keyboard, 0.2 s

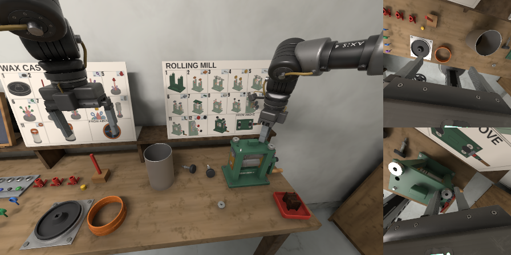R 278 313 450, 0 100 0, 66 0 75, 34. L -268 205 322, 0 100 0, 100 0 10, 110. Base. Camera 498, 0 52 85, 100 0 0

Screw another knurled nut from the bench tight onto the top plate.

R> q26
